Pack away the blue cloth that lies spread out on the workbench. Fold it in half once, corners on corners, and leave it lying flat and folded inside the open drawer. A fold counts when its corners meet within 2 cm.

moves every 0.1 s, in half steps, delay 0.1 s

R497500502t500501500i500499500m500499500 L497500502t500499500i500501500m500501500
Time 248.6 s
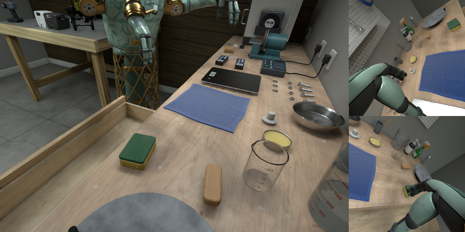C535 R480545402500600500535500406081t513490603i518589604m503590605e435467449 L551522449500600500465500594081t513510603i518411604m503411605e555505518

R498504501t500509501i500491501m500491500 L494504502500504500500t500491501i500509501m500509500
R501508502t500511501i500487501m500488500 L491512501500510500500t500489501i500513501m500512500
R507516503499498498500t500515501i500486501m500488500 L488526501498518501500t500485501i500514501m500512500
R513522501t500512500i500488500m500488500 L484536499497526499500t500488500i500512500m500512500
R516524501497496499500t500512500i500490500m500488500e523520487 L484542499497532499500t500488500i500510500m500512500
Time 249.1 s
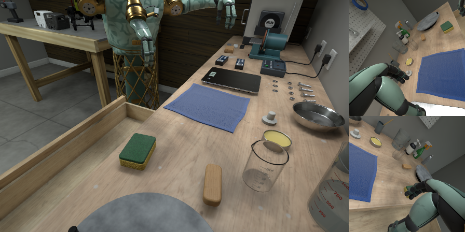C535 R482548401500600500536500407057t513505605i518573606m503576605e438469449 L549527449500600499478501597057t513495605i518427606m503425605e555508520

R516526501t500505500i500498500m500498500e518522483 L482546498498534501500t500495500i500503500m500502500
R514528500499496498500t501516498i500491499m500495499e519524482 L482546498498534501500t501484498i500510499m500506499
R514528500t500503500i500498500m500498500e518524480 L480546499498534501500t500497500i500502500m500502500
R514528503499498498500t501513498i500490499m500493499e515524480 L480546499498534501500t501487498i500510499m500507499
R514528503497496499500t500495500i500502500m500498500e514526478 L482546498497534499500t499505500i500497500m500501500
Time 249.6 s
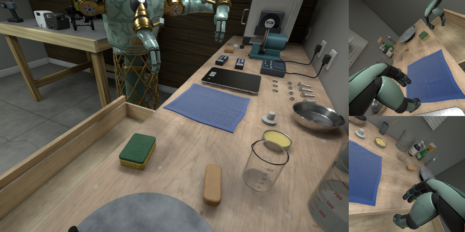C535 R487556401501600498538498408036t513517604i518564605m503567605e443474445 L544540448498600498510502599035t513483604i518437605m504433605e554514523

R516528501497496499500e511528478 L482546498497534499500i500497500
R516528501t499493501e509530474 L482546498498534501500t499507501
R516528501499498498500e506532474 L482546498498534501500
R516526501498496497500e506532474 L482546498497536499500
R514526503498496497500e506534474 L482546498497536499500
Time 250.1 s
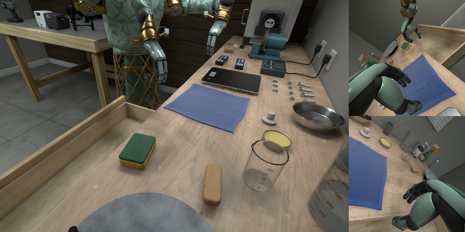C535 R492563401501600497541496409041t513512605i518566605m503566605e445481439 L540553447497600496542505591041t512487605i518434605m503433605e555515523

R514528503499496498500e506536474 L483546500500534500500
R514528500497496499500e505538475 L480546499500534500500
R516528501e506540477 L480544499497534499500
R516526501499498498500e505540479 L482544498497534499500
R516526501499496498500e504542481 L483546500498534501500
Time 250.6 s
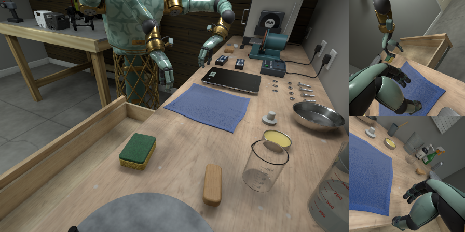C535 R497570401502600495544495410041t513512605i518566605m503566605e445488434 L537564446496600496566506575041t512488605i518434605m503433605e556512518

R514526503499496498500e505542482 L481546501498534501500
R513526501499498498500e504542485 L480542499497534499500
R510522500499498498500e504538488 L484534499497528499500
R507516503497498499500e503534491 L488526501497522499500
R502508503e502520496 L492514503499514498500
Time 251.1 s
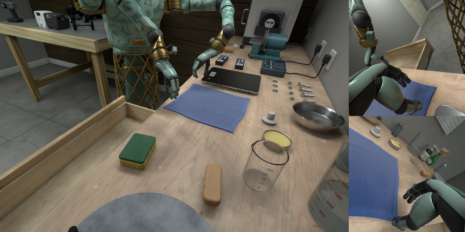C535 R502577400503600494546493411041t513512605i518566605m503566605e446499429 L533577445494600496586507551041t512488605i518434605m503433605e557510505

L495504503500504500500
L495500503
hold
hold
hold
hold
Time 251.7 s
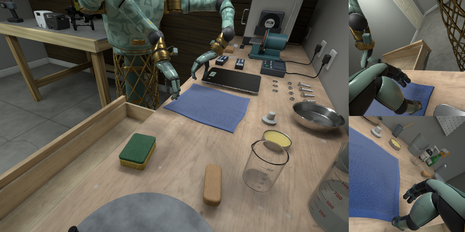C535 R502577400503600494546493412041t513512605i518566605m503566605e446500429 L532577445494600496587507550041t512488605i518434605m503433605e557511504

R492500503 L495496503
L493496505
hold
hold
hold
R497514502 L496512501
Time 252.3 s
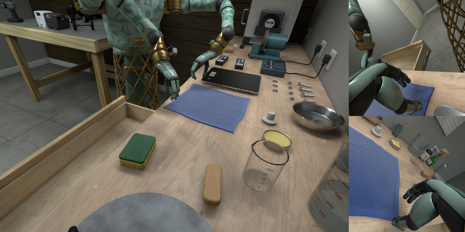C535 R502577400503600494546493412041t513512605i518566605m503566605e446500429 L532577445494600496586507550041t512488605i518434605m503433605e557510505

R497528502 L496526501
R495538503500498500500 L496536501
R497540502 L496540501
R498536504 L497536502
R495526503e499532496 L495524503
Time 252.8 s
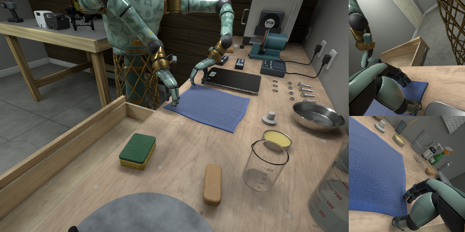C535 R502586400503600494547493412041t513512605i518566605m503566605e447505429 L532586445493600497586507550041t512488605i518434605m503433605e557513501

R495512503 L495512503
hold
Rt500498500 Lt502500500
Rt500497500
Rt500504500i500496500m500496500 Lt502495500i500504500m500504500
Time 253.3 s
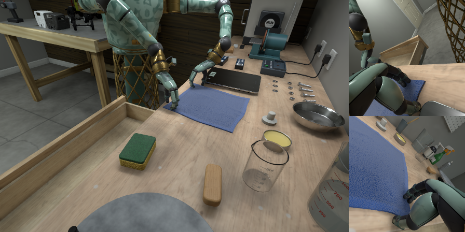C535 R502587401503600494547493412040t513514604i518566605m503566605e447509428 L531587445495600496587507550042t511488604i518434605m503433605e557514499

Ri500495500 L498504501i500505500
R497504499i500495500m500496500 L498502501i500505500m500504500
Ri500495500m500496500 Lt501495500i500505500m500504500
R497504499499500498500t500504500i500495500m500496500 Li500505500m500504500
Rt500505500i500495500m500496500 Lt501495500i500505500m500504500
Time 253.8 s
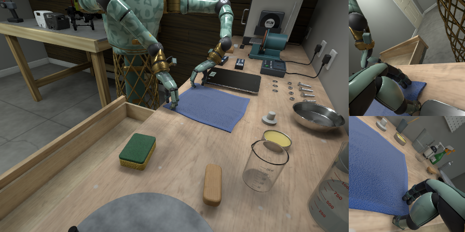C535 R502587401503600494547493412033t513515604i518560605m504560605e447509428 L532587445494600497587507550035t512487604i518440605m504439605e557514499

Ri500495500m500496500 Lt501500500i500505500m500504500
Rt500505500i500495500m500496501 Li500505500m500504500
Rt500506500i500495500m500496501 Li500506500m500504500
Ri500494500m500496500 Li500506500m500504500
Rt500506500i500494500m500495500 Li500506499m500504500
